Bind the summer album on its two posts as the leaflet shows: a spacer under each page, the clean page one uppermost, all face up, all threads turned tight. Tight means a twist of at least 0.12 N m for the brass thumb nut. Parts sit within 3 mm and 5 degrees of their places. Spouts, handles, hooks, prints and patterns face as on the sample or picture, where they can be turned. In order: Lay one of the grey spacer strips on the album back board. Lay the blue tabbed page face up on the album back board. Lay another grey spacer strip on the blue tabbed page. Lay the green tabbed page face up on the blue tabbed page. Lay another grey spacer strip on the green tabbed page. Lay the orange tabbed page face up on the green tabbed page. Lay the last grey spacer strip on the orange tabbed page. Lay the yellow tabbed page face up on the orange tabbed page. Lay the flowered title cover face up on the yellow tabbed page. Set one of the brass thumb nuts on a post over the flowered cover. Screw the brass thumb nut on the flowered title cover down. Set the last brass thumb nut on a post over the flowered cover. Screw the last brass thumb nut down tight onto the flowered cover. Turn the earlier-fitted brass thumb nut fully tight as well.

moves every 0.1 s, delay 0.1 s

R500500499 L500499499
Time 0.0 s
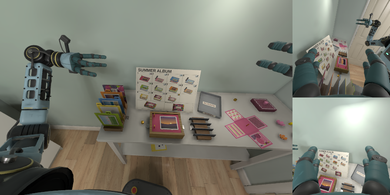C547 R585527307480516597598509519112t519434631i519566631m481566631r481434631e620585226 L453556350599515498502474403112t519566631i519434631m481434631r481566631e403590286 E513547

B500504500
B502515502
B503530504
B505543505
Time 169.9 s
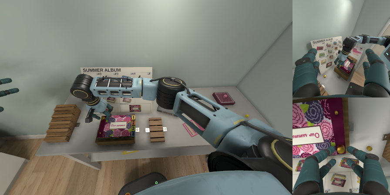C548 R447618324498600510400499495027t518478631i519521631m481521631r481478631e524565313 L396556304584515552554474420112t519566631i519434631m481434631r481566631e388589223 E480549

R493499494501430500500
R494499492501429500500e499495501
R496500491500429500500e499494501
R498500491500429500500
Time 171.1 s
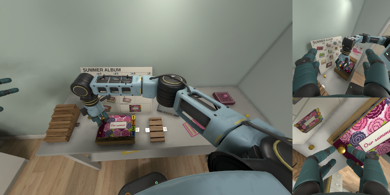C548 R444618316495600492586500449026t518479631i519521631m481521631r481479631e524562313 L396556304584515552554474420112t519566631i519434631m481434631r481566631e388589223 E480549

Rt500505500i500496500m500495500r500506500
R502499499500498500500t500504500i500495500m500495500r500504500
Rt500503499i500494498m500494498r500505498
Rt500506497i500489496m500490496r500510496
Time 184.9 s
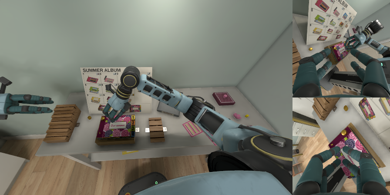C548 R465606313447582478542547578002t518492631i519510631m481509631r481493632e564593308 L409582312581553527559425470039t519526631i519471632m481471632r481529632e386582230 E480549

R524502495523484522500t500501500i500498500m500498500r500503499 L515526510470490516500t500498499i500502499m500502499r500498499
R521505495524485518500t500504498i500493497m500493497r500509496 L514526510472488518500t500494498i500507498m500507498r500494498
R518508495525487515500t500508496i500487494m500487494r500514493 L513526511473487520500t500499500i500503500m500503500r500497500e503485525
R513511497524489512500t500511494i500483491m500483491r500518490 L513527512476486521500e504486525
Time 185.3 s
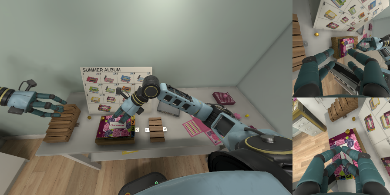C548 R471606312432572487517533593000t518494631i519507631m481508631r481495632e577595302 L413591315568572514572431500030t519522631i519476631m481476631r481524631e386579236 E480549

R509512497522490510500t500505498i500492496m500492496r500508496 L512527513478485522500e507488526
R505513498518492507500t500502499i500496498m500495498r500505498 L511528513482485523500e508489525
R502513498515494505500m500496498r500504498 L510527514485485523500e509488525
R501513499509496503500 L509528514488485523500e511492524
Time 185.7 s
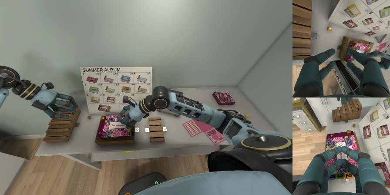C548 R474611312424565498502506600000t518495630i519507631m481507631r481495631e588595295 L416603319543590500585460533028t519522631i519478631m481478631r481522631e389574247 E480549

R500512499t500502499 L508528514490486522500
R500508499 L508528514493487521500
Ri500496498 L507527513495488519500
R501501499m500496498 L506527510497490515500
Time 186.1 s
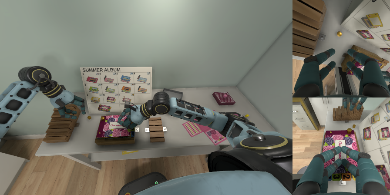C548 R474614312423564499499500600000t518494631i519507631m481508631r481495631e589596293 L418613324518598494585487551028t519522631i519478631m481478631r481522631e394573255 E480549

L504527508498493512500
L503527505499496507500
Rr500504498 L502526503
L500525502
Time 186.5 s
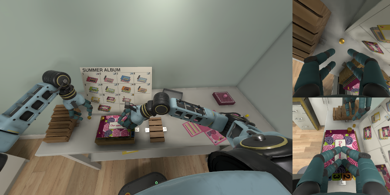C548 R475615312423564499499500600000t518494631i519507631m481508631r481495631e589596293 L420621327506599492582500558028t519522631i519478631m481478631r481522631e397575258 E480549

L500522501
Rt500502499 L500515500
Rm500496498
L500502499
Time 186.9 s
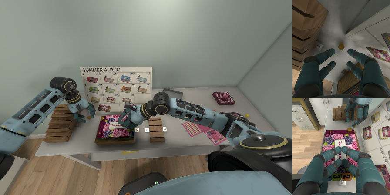C548 R475615312423564499499500600000t518494630i519507631m481508631r481495631e589596293 L420629328506600492581500558028t519522631i519478631m481478631r481522631e398577258 E480549

L500500499
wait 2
Rr500503498
R499500499t500501499
Rm500497498 L501498498
Ri500497498
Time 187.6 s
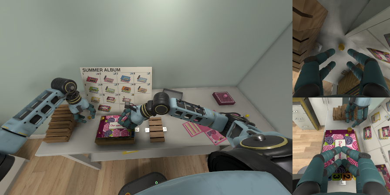C548 R474615312423564499499500600000t518494630i519507631m481508630r481495631e589596293 L420630328506600492581500558028t519522631i519478631m481478631r481522631e398577258 E480549

hold
hold
L500504499
R500500499 L500508500
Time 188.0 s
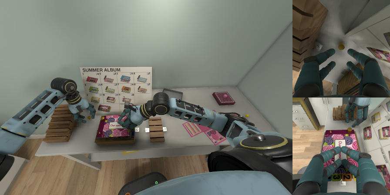C548 R474615312423564499499500600000t518494630i519507630m481508630r481495631e589596293 L420630328506600492581500558028t519522631i519478631m481478631r481522631e398578258 E480549

R500501499 L500511500
R500502499 L500511499
L499511499
R501501499t500502500i500496499 L499511499
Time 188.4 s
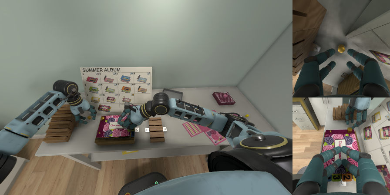C548 R474615311423564499499500600000t518494630i519507630m481508630r481495630e589596293 L419634328506600492581500558028t519522631i519478631m481478631r481522631e399579257 E480549

hold
hold
R500501499 L501500500
hold
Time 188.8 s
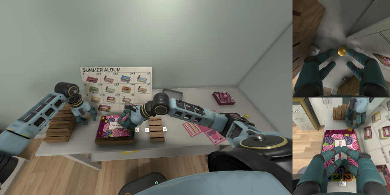C548 R474615312423564499499500600000t518494631i519507631m481508630r481495630e589596293 L419636328506600492582500558028t519522631i519478631m481478631r481522631e399579258 E480549

hold
Lt500495500i500506500m500506500r500494500
hold
Lt500495500i500506500m500506500r500494500
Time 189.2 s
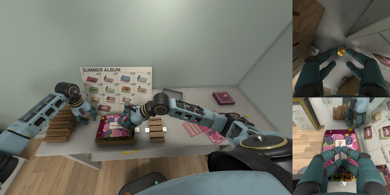C548 R474615311423564499499500600000t518494631i519507631m481508630r481495630e589596293 L419636328505600492581500558021t519519631i519482631m481481631r481518631e399579258 E480549

Lt500497500i500503500m500503500r500497500
Lt500496499i500506498m500506498r500494498
Lt500494498i500509497m500509497r500491497
hold
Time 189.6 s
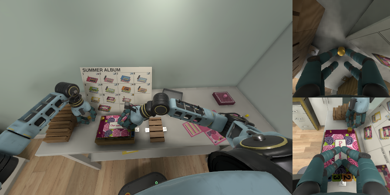C548 R474615311423564499499500600000t518494631i519507631m481508630r481495630e589596293 L419636328506600492581500558016t519516631i519484631m481486631r481514631e399579258 E480549

Lt500494498i500509497m500506498
Rr500502499 Lr500497499
Rm500497499
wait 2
L500490499
L500481498500499500500
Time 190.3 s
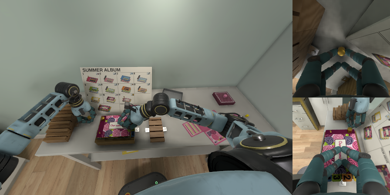C548 R474615311423564499499500600000t518494631i519507631m481508630r481495630e589596293 L419636328506600492581500558014t519515631i519485631m481493628r481507629e399579258 E480549

L501473497500495500500
L501471496500489500500
L503470495500480500500
L505471493500470500500
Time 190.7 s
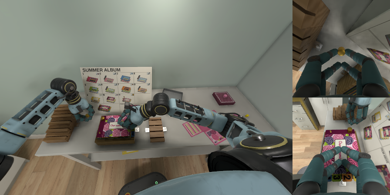C548 R474615311423564499499500600000t518494631i519507631m481508630r481495630e589596293 L420627328506600493577500564014t519515631i519485631m481493628r481507629e397577257 E480549

L508472489500462500500
L512475486500456500500
L515476483500451500500e491499489
L517479482499447499500e491499488
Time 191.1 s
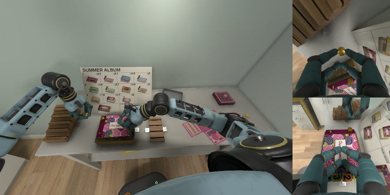C548 R474615311423564499499500600000t518494631i519507631m481508630r481495630e589596293 L423618324508600497540499591014t519515631i519485631m481493628r481507629e394576253 E480549

L517481481499444499500e490496488
L518484481499442499500e490495489
L519486481500441499500
L520489481500440499500
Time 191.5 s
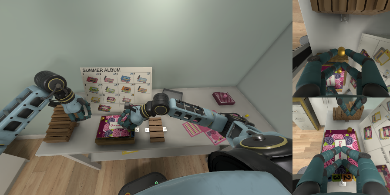C548 R474615312423564499499500600000t518494631i519507631m481508630r481495630e589596293 L428611318509600503475499597014t519515631i519485631m481493628r481507629e390575249 E480549

L521493482500441499500e497498496
L520496484499441499500e499498499
Rr500502499 L520499485499444499500e500497502
L520501486499446499500e501497504
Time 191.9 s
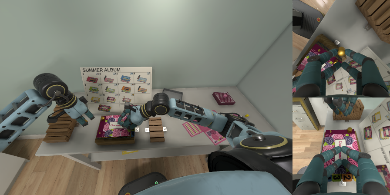C548 R474615312423564499499500600000t518494631i519507631m481508630r481495630e589596293 L434609313505599508423499564014t519515631i519485631m481493628r481507629e389575248 E480549

L520503487500450500500e503500505
L520504487500454500500e506504507
Rm500498499 L519505488500460499500
L518504489500466499500
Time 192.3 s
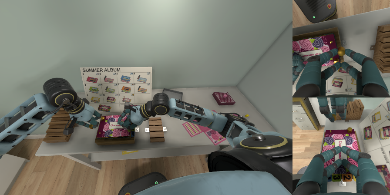C548 R474615312423564499499500600000t518494631i519507631m481508630r481495630e589596293 L442610308499599510400499502014t519515631i519485631m481493628r481507629e391576250 E480549

L512503492500478499500
hold
L502500498
hold
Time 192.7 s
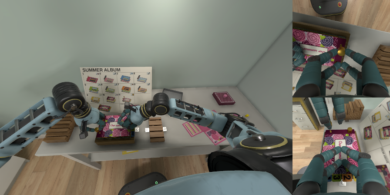C548 R474615312423564499499500600000t518494631i519507631m481508630r481495630e589596293 L445611305498599510403500477014t519515631i519485631m481493628r481507629e392577251 E480549

hold
L501504499
L501509499
L501512499
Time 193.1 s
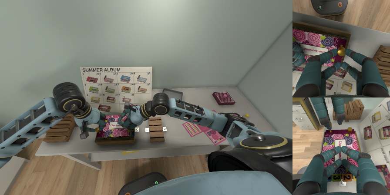C548 R474615312423564499499500600000t518494631i519507631m481508630r481495630e589596293 L446612305498599510403500477014t519515631i519485631m481493628r481507629e392578251 E480549

L501511499
hold
hold
hold
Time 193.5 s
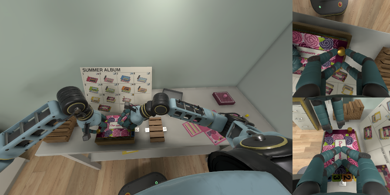C548 R474615312423564499499500600000t518494631i519507631m481508630r481495630e589596293 L446615305498600510403500477014t519515631i519485631m481493628r481507629e393579250 E480549

hold
L500501499
L499502499
L499503499
L500504499
L500505500
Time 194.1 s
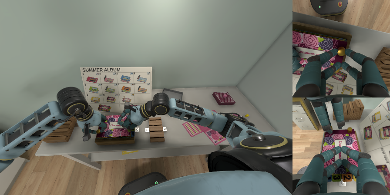C548 R474615312423564499499500600000t518494631i519507631m481508630r481495630e589596293 L446616305498599510403500477014t519515631i519485631m481493628r481507629e392579250 E480549

L500504500
L500503499
hold
L500500499
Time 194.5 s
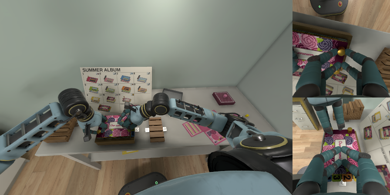C548 R474615312423564499499500600000t518494631i519507631m481508630r481495630e589596293 L446617305498600510403500477014t519515631i519485631m481493628r481507629e392580249 E480549

hold
Rt500503499
L501500499500502500500i500510496r500498499
L502500499500513500500t500494498m500502499
L504500499500527500500
Rt500502499 L506499499500543501500r500498499
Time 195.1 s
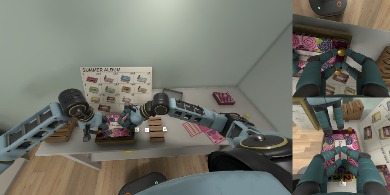C548 R474615312423564499499500600000t518494631i519507631m481508630r481495630e589596293 L446617305499600510401500490014t519515631i519485631m481493628r481507628e392579249 E480549

L508499498500555501500
L508499496500562500500
L508500495500564500500
L507499494500565500500
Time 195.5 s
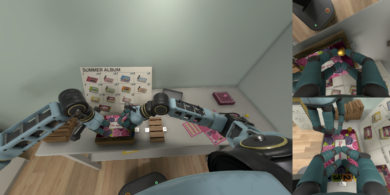C548 R474615312423564499499500600000t518494631i519507631m481508630r481495630e589596293 L449617304505600508417500555014t519515631i519485631m481493628r481507628e391577249 E480549

L506499493500565500500
L504499491500566500500
L502499491500565500500
L501499490500565500500
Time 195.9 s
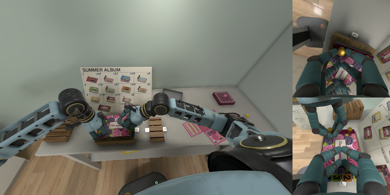C548 R474615312423564499499500600000t518494631i519507631m481508630r481495630e589596293 L451617302509600502480500598014t519515631i519485631m481493628r481507628e390574250 E480549

L499500490500565500500
L497499491500565500500
L496499491500565500500
L494499492500565501500
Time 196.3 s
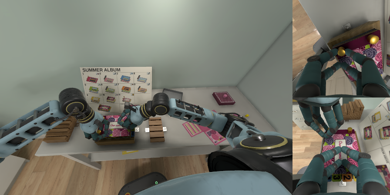C548 R474615312423564499499500600000t518494631i519507631m481508630r481495630e589596293 L450617299508600495555500584014t519515631i519485631m481493628r481507628e390572250 E480549

Rt500501499 L493499493500566501500
Ri500497498 L492499495500566500500
L492499497500565500500
L491499499500565500500
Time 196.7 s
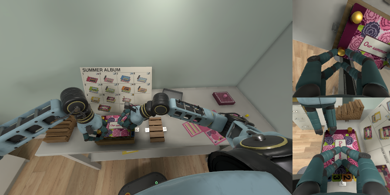C548 R474615312423564499499500600000t518493630i519507630m481508630r481495630e589596293 L448617297503600491595500530014t519515631i519485631m481493628r481507628e390570251 E480549

L491499500500565500500
L492499502500565500500
L492499503500565500500
L493499505500565500500
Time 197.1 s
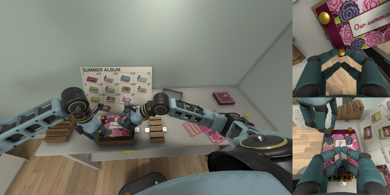C548 R474615312423564499499500600000t518494630i519507630m481508630r481495630e589596293 L444617298495600492584500446014t519515631i519485631m481493628r481507628e390568252 E480549

Rt500502499i500496499 L495499506500565500500
L496499507500565500500
L498499507500565500500
L499499508500566500500
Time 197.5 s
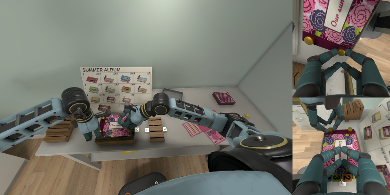C548 R474615312423564499499500600000t518494630i519507631m481508630r481495630e589596293 L443617300491600498522500402014t519515631i519485631m481493628r481507628e389565252 E480549

L501499508500564500500
L502499507500557500500
L503499505500546500500
L502499502500529500500
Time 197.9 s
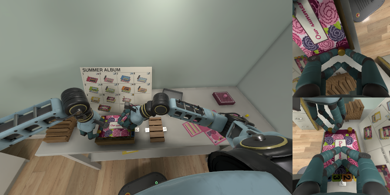C548 R474615312423564499499500600000t518494630i519507631m481508630r481495630e589596293 L443617303491600504454500411014t519515631i519485631m481493628r481507628e389563252 E480549

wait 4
Lt500497499i500505499m500501500r500499500
Lt500499500i500499500m500501500r500501500
Lt500502500i500498500m500498500r500502500
Lt500504500i500496500m500496500r500504500
Lt500506500i500495500m500490501r500509501
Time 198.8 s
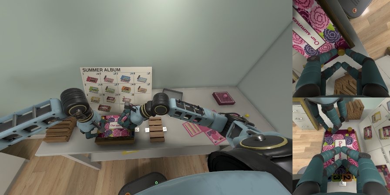C548 R474615312423564499499500600000t518494630i519507631m481508630r481495630e589596293 L443617303492600505444500417017t519517631i519483631m481492628r481508628e388563252 E480549

Lm500489502r500510502
Lt500502500m500491502r500509502
Lm500494502
L500500499500493500500r500504501
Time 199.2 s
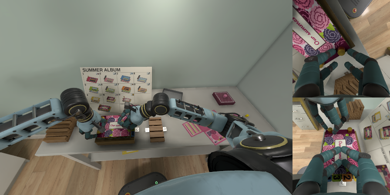C548 R474615312423564499499500600000t518494630i519507631m481508630r481495630e589596293 L443617303492600505444500417027t519522631i519479631m481482630r481518630e388563252 E480549

L499500497500479500500
L498500495501462500500
L498500492501446500500m500499500
Ri500497498 L499499491500436500500
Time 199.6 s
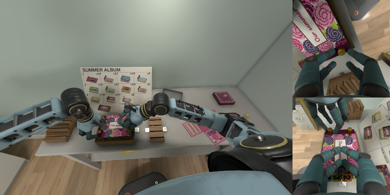C548 R474615312423564499499500600000t518494630i519507631m481508630r481495630e589596293 L443617303491600503469500405027t519522631i519479631m481480631r481521631e389564252 E480549

Rm500497499 L501499490500432500500e502505501
L503500490500430500500e502504501
Ri500497499 L505500491500430500500
L506500492500430500500
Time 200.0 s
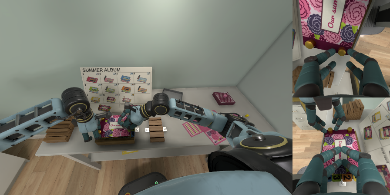C548 R474615312423564499499500600000t518494630i519507630m481508630r481495630e589596293 L443618299491600496548500412027t519522631i519479631m481479631r481521631e389566253 E480549

L507500493500430500500
L508500495500430500500
L509500497500430500500
L509499499500430500500
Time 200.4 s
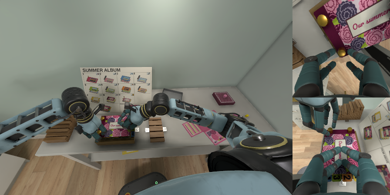C548 R474615312423564499499500600000t518494630i519507630m481508630r481495630e589596293 L446618297498600491597500477027t519522631i519479631m481479631r481521631e390569252 E480549

L509500501500429500500
L509499502501429500500
L508500504500430500500
L507499506500430500500
